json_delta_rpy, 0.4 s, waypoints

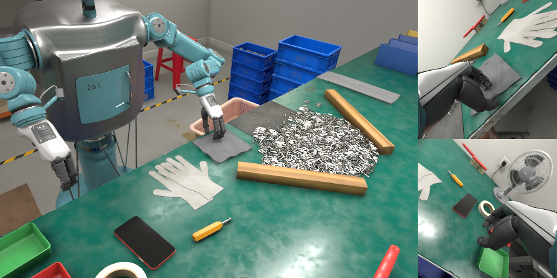R 519 -301 151, 0 1 -100, 100 0 0, 26, tips 15 26 124, 21 67 125, 4 67 125. L 472 227 19, 6 -1 -100, -99 12 -6, 34, tips 15 -22 124, 21 -71 125, 4 -72 125. Camera 1097 -456 640, -56 60 -57, 70 71 6

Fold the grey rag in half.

{"right": {"position": {"x": 0.0, "y": -0.1, "z": -1.0}, "thumb": {"thumb_x": 0.2, "thumb_y": 0.8, "thumb_z": 0.0}, "index": {"index_x": 0.0, "index_y": 0.1, "index_z": 0.0}, "middle": {"middle_x": 0.0, "middle_y": -0.1, "middle_z": -0.1}}, "left": {"position": {"x": 0.0, "y": -0.1, "z": -8.0}, "rotation": {"roll": 0.0, "pitch": 0.2, "yaw": 0.0}, "grip": 0.34, "thumb": {"thumb_x": 0.0, "thumb_y": -2.0, "thumb_z": -0.1}, "index": {"index_x": 0.0, "index_y": 3.1, "index_z": 0.0}, "middle": {"middle_x": 0.0, "middle_y": 3.0, "middle_z": -0.1}}}
